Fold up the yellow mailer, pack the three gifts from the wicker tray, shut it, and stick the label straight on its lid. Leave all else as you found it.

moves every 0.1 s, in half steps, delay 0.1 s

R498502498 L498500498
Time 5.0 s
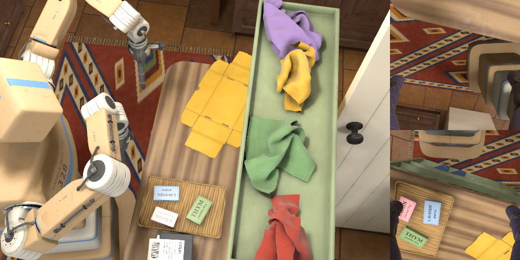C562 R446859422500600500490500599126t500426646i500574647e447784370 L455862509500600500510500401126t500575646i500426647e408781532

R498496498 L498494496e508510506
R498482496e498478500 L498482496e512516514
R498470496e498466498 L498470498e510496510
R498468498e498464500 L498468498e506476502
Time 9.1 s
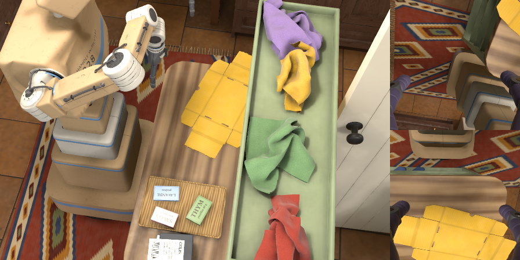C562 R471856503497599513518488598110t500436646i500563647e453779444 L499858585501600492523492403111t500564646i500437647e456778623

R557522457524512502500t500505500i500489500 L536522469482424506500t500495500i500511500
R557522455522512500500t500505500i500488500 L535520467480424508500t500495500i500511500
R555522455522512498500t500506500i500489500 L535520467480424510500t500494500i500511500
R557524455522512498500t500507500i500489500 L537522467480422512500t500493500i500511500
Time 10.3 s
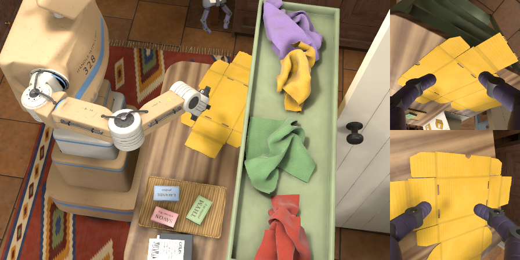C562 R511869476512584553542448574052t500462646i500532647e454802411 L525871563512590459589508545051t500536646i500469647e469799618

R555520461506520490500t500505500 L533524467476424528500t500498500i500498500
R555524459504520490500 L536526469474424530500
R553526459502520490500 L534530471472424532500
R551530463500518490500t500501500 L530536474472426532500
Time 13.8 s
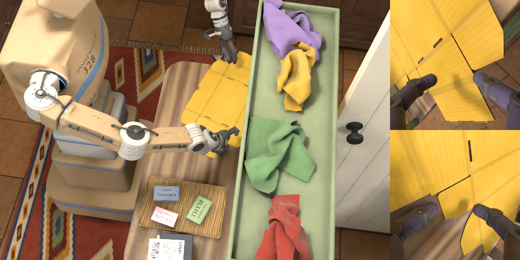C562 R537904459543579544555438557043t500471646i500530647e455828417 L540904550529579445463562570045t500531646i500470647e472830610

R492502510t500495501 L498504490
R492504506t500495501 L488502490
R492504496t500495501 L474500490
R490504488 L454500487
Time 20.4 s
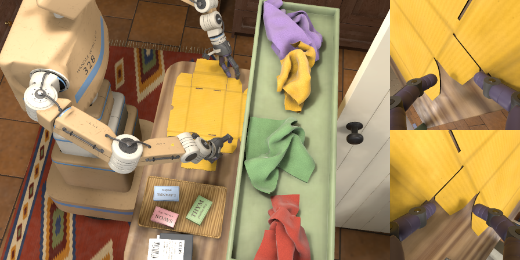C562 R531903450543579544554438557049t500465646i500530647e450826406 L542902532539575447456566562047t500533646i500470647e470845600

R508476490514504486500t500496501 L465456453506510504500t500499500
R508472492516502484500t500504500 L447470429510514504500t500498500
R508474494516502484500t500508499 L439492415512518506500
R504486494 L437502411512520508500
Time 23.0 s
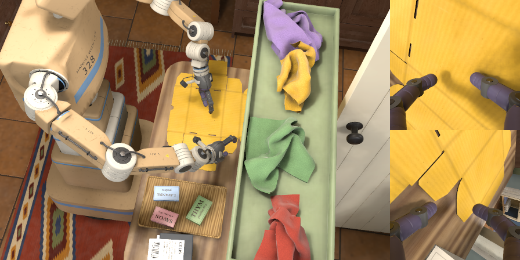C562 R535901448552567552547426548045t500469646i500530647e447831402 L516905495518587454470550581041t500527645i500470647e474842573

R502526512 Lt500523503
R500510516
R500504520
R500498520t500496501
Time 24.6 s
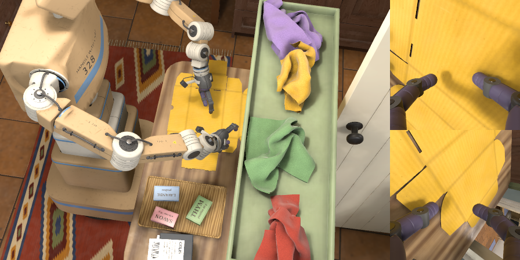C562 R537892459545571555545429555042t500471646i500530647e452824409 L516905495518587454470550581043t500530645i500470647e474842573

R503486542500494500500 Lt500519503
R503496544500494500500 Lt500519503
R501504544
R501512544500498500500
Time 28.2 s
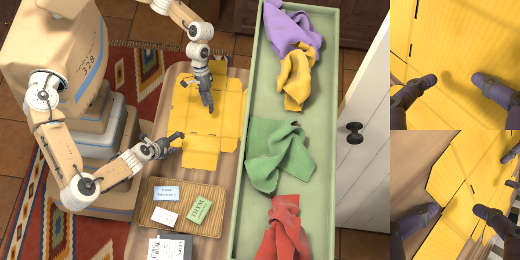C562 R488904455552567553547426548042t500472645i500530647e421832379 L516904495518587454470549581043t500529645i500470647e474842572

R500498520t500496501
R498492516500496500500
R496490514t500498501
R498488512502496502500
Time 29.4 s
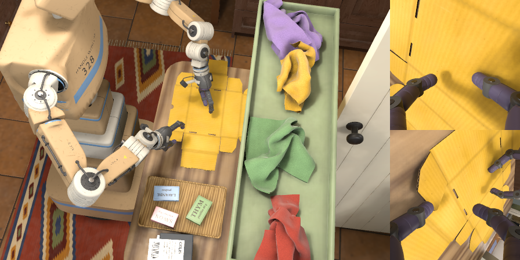C562 R488893461546571553545430555046t500467646i500530647e427825381 L516904495518587454470549582044t500530645i500470647e474842573

R507484550504492500500t500507499e532490522
R505488544502494498500t500498500
R501494542502494500500t500496500 Lt500517503
R503502542
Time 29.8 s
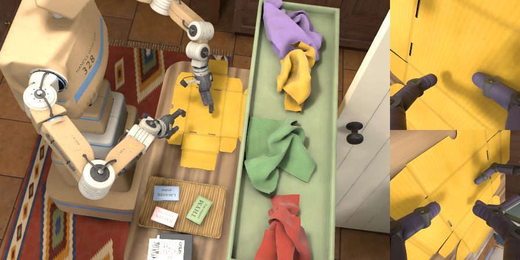C562 R489890471543571556543429557041t500472646i500530647e433824384 L516904496518587454469549582044t500530645i500470647e474842572

R503512546500498500500t500498500
R505518548
R503526544t500499500
R503532534
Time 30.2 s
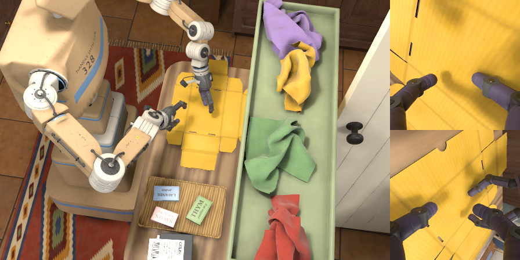C562 R490894481542571557542429557044t500469646i500530647e440828392 L516904496518587454469549582043t500529645i500470647e474842572

R500536526
R500538520
R500530512
R500516504 Lt500517503
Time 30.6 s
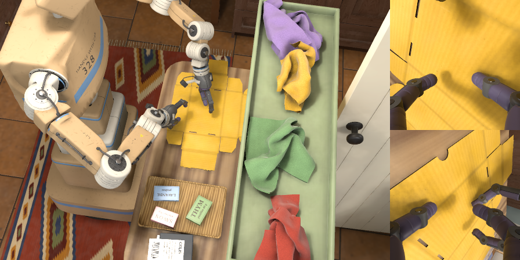C562 R491901486542571557542429557045t500469646i500530647e442834397 L516904496518587454469549582043t500529645i500470647e474842572

R498490492e502482494
R496462478
R493446456
R491446434
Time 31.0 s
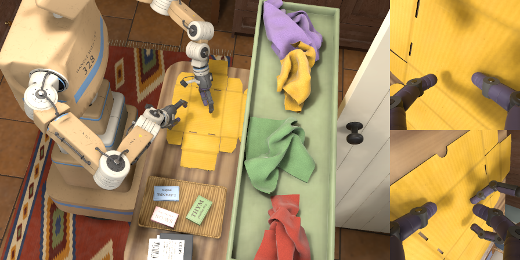C562 R490894481542571557542429557045t500469646i500530647e440828392 L516904496518587454469549582043t500529645i500470647e474842573

R493460440
R496482470
hold
hold
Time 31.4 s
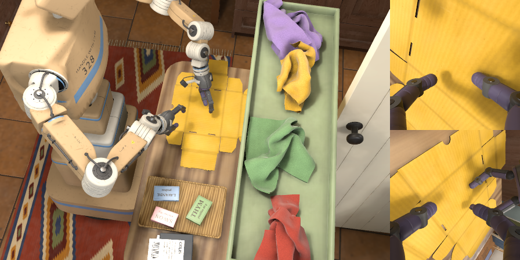C562 R489889473542571557542429557045t500469646i500530647e435824386 L516904496518587454469549582043t500529645i500470647e474842573

Lt500517503
R502504476t500489500i500511500
R505506434
R519510408502500498500
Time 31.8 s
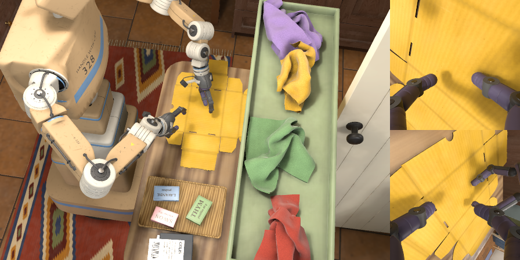C562 R490889466542571557542429557060t500461646i500537647e430823382 L516904496518587454469549582043t500529645i500470647e474842573

R541514405504502498500e466490475
R557518413504502498500
R563522415502502498500
R565522415502504496500
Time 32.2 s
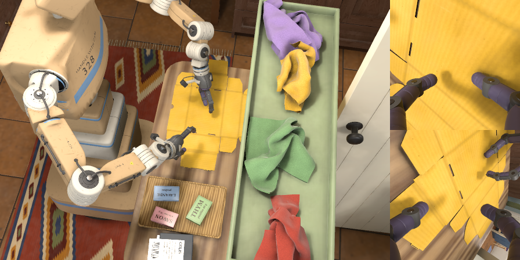C562 R501893446544569558542427555066t500458646i500541647e426823379 L516904496518587454469549582043t500529645i500470647e474842573

R565520417502504496500 Lt500516502
R549516435502504498500
R522508470
Lt500516503
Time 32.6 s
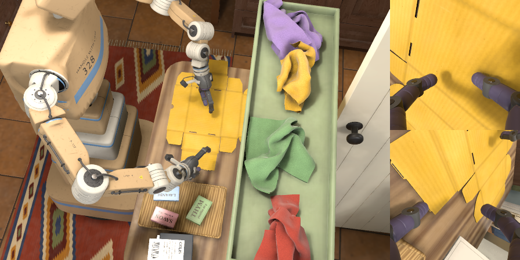C562 R511896433546567559542426552066t500458646i500541647e428825381 L516905496518587454469549582043t500529645i500470647e474842573

R500502502
hold
hold
hold
R472498524500502500500t500506500i500494500
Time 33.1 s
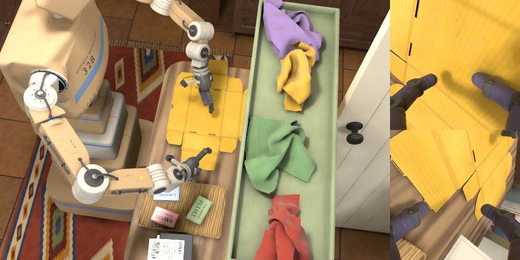C562 R511896433546567558542426552066t500458646i500541647e428825381 L516905496518587454470549582043t500529645i500470647e474842573

R445492549500506500500t500504500i500495499 Lt500516504
R435490555500510498500t500514498i500479496e466492479
R437490555500510500500t500505500i500495500e470494482
R437490555500508500500t500504501i500497501e478500488
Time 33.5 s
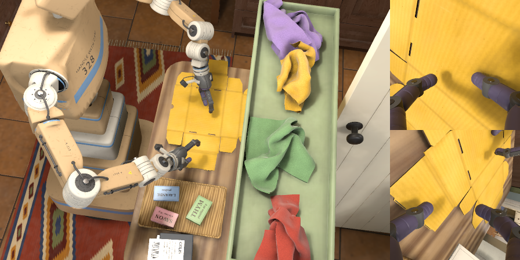C562 R499893444550567555545426550042t500469645i500527645e421824377 L516904496518587454470549582043t500529645i500470647e474842573

R439496555500506500500t500508499i500490498
R447518549502506500500t500501500i500501500
R461540537502506500500t500499500
R478552520i500507502
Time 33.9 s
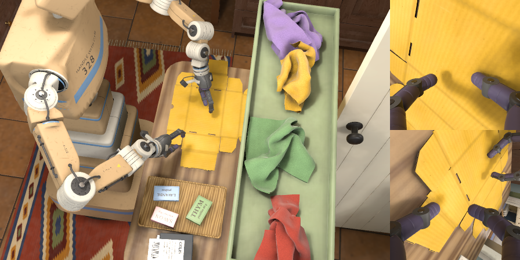C562 R488897454553567552547426547040t500471645i500527646e419828376 L516904496518587454469549582043t500529645i500470647e474842573

R492554510 Lt500517503
R498538508
R498516512
R500506518
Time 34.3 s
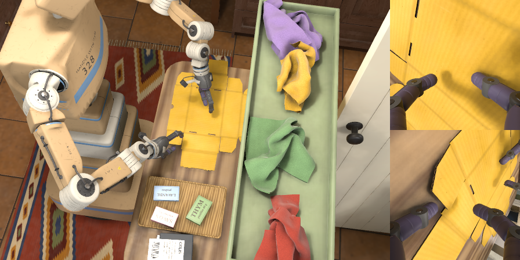C562 R487904456553566552547425547043t500471645i500531647e420833378 L516904496518587454469549582043t500529645i500470647e475842573

R502502520t500497501
R500496514498498502500
R500490506t500496501
R500486502498498500500t500497501
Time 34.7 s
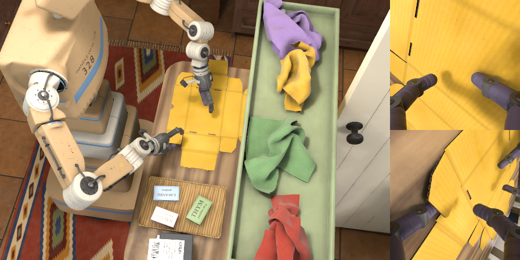C562 R487903459552567552548426548045t500469646i500531647e422833379 L516904496518587454469549582043t500529645i500470647e475842572

R500486504498498500500t500500501
R500488504498496502500t500501500 Lt500517502
R500484506t500502499
R500482510498496502500t500502499
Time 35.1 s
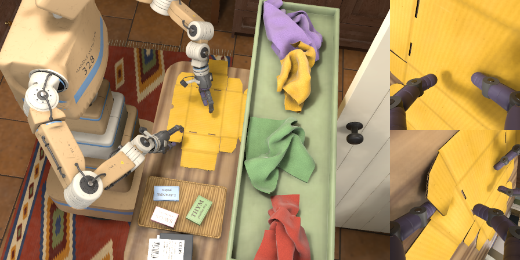C562 R487899459551568553547427550047t500468647i500531647e423830379 L516905496518587454469549582043t500529645i500470647e474842572

R500478514498496502500t500502499e518478506
R502474518498494502500 Lt500517503
R502474522498494502500
R502476530498494502500t500502500
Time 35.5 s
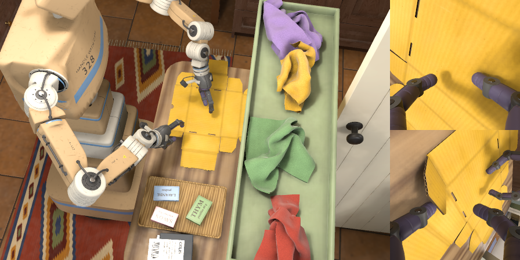C562 R488894463547570554546428553046t500468646i500531647e427826381 L516905496518587454469549582043t500529645i500470647e474842573

R503476538498492502500
R503484542500492500500
R505492544500492500500
R505500542
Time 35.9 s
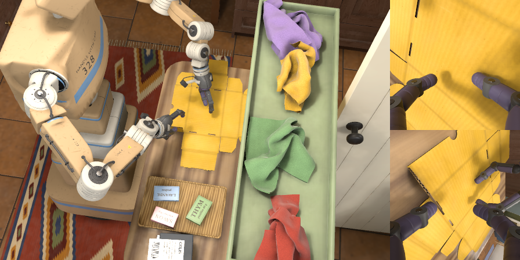C562 R488890471544570556543429556045t500470646i500531647e433825385 L516905496518587454469549582043t500529645i500470647e474842573

R505508544500496500500
R505516548500498500500
R503522548e533512535
R503530540 Lt500516504
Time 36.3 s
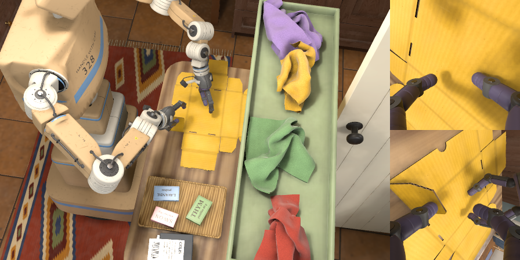C562 R490893481543571556543429556044t500470646i500531647e440828392 L516905496518587454469549582043t500529645i500470647e474842573

R502534530
R502538520t500499500
R500536516 Lt500517503
R500524510
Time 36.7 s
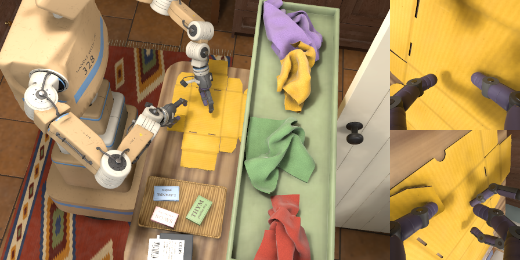C562 R490900487543571556543429556044t500470646i500531647e442833397 L516904496518587454469549582042t500528645i500470647e474842573

R500506500
R496476486
R494452468t500498500
R493446444
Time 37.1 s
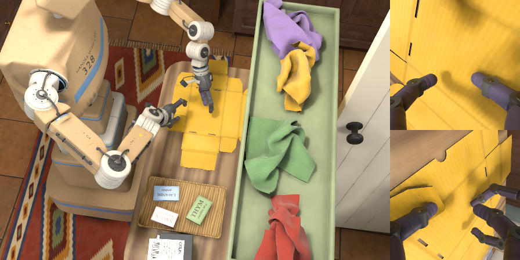C562 R490896483543570556543429556045t500469646i500531647e441830394 L516904496518587454469549582042t500529645i500470647e474842573

R491452430t500499500e461450447
R493470452 Lt500518503
R496492484
hold
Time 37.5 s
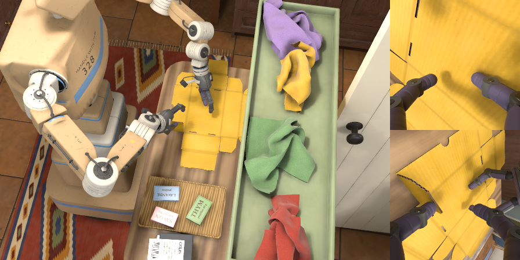C562 R489889474543570556542429556046t500468646i500531647e435824386 L516904496518587454469549582043t500529645i500470647e474842573

Lt500518502
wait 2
R503504456t500490500i500510500
R509506412 Lt500517503
R528512398502502498500
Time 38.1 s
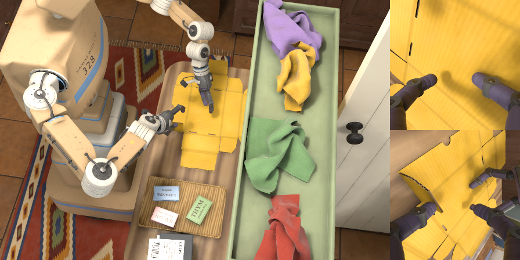C562 R489889467543571556543429556055t500464646i500535647e429823381 L516905496518587454469549582043t500529645i500470647e474842573

R549518407504502498500
R561520415504502498500
R563522415502504496500
R563522417502504496500e508498506
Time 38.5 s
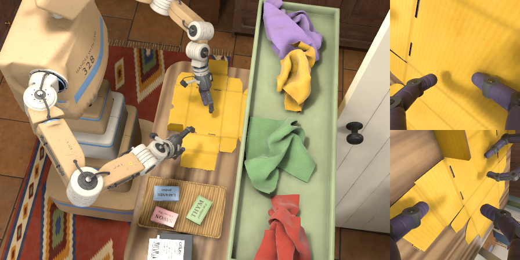C562 R500893447545568558542427554065t500459646i500540647e425824379 L516904496518587454469549582043t500529645i500470647e474842573

R557518421502504498500
R537510451502502498500
R512506486
hold
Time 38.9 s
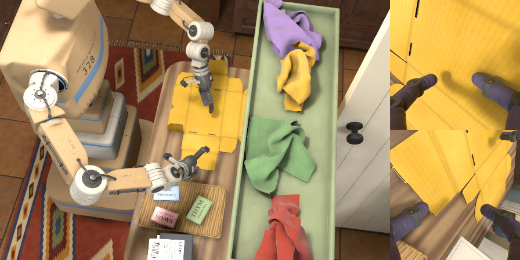C562 R510896433546567558542425552065t500459646i500540647e427824381 L516905496518587454469549582043t500529645i500470647e474842573

hold
R526496518498504500500t500506500i500495500
R553492535498508500500t500510500
R565490543500510500500t500505500i500495500
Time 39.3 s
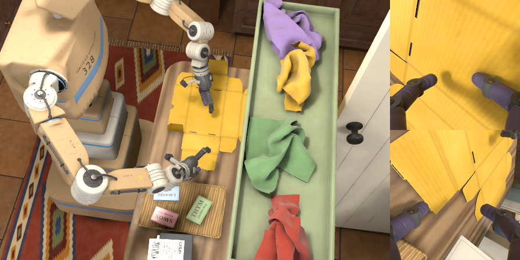C562 R514895436548567557543426551061t500461646i500539647e432825384 L516904496518587454469549582043t500529645i500470647e474842573

R561490541500510500500t500505500i500495500
R563490543500508498500t500503500i500495500
R561496541498508498500i500495499 Lt500517504
R548520531498508500500t500512497i500482495
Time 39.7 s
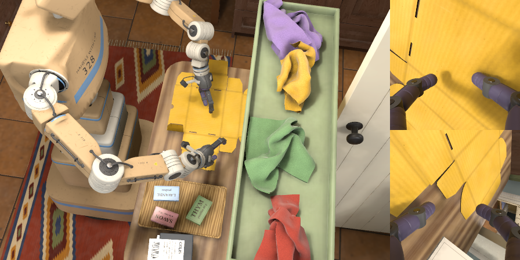C562 R528893445551567554546425548048t500468646i500533647e443826394 L516904496518587454469549582043t500529645i500470647e474842573

R532544522t500505499i500493498
R516554512t500498501i500502501 Lt500517503
R504550506500502498500
R500534506
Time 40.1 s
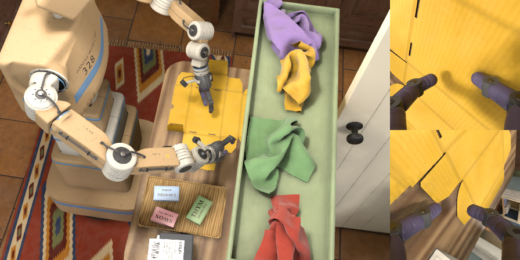C562 R535901449552567553547426547038t500472646i500526645e447832402 L516904496518587454469549582043t500529646i500470647e474842573

R500516510
R500506518t500498500
R500502522
R500496516t500496500
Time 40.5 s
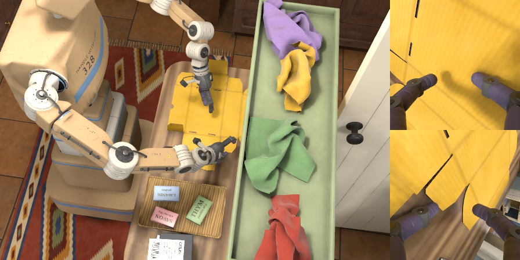C562 R535904451553567552547426547042t500471646i500530646e447833404 L516904496518587454469549582043t500529646i500470647e474842573

R498490512500496502500t500497501 Lt500517502
R496486510
R496486510500496502500
R496488512t500501500
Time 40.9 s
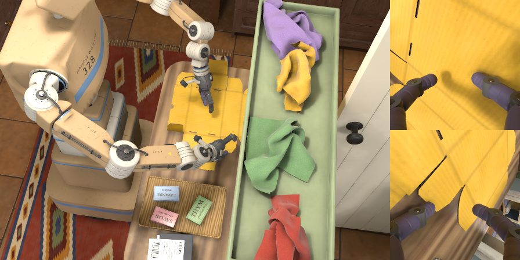C562 R536901452552568552547426549047t500467646i500530646e448831404 L516904496518587454469549582043t500529645i500470647e474842573

R496486514500496502500t500502500
R496480518500496504500t500503500
R496478522498496504500e512472510
R498474528498494504500t500504500
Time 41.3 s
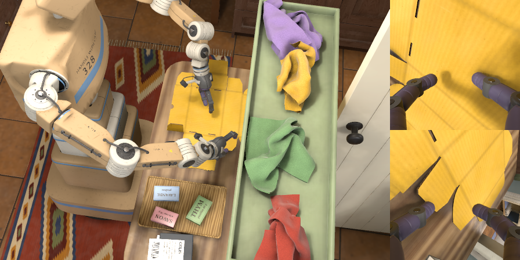C562 R536898453550569552547428551047t500466647i500530647e450827405 L516904496518587454470549582043t500529645i500470647e474842573

R499474534500492504500
R499476540502492504500t500504499
R501480546502492502500t500503499
R503488550502492500500t500501500 Lt500516503
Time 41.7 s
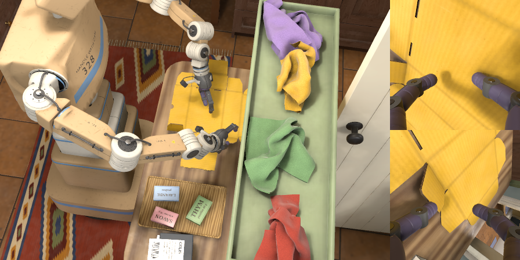C562 R536892457547571553546430554043t500470646i500530647e452823407 L516904496518587454470549582043t500529645i500470647e474842573

R503496550502492500500t500498501
R503504548502494500500t500496502
R503508546t500496501
R505514546
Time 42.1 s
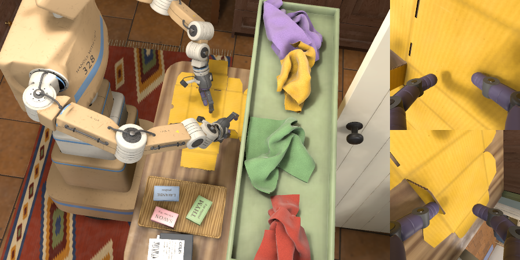C562 R537890468543571556543429556042t500471646i500530647e455823413 L516905496518587454469549582043t500529645i500470647e474842573

R505522546t500498500
R503530538
R502534528t500499500
R500538522
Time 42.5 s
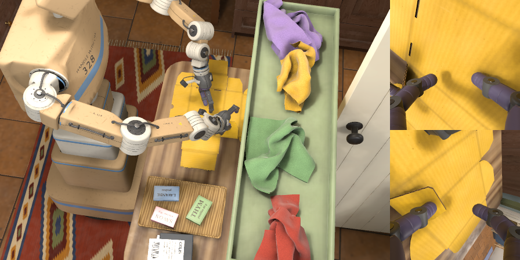C562 R538895478543571556543429556045t500469646i500530647e457828423 L516905496518587454469549582043t500529645i500470647e474842573

R500536516
R498522510
R498504502
R496478486
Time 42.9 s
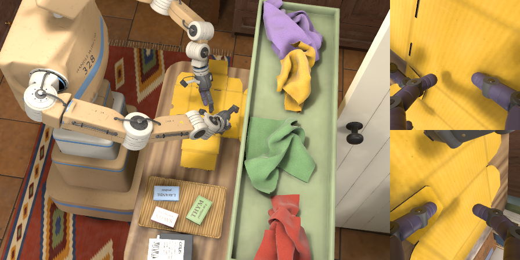C562 R539901481543571556543429556044t500469646i500530647e457830427 L516905496518587454469549582043t500529645i500470647e474842573

R496452468
R491442442
R487452430500498500500t500501500
R491470450t500501500
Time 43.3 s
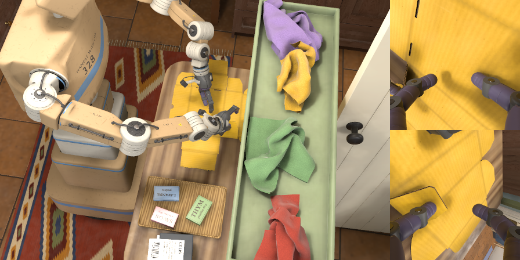C562 R538891472544571556543429556045t500468646i500530647e455824414 L516905496518587454469549582043t500529645i500470647e474842573

R496490484
hold
Lt500517504
R496502494t500494500i500506500
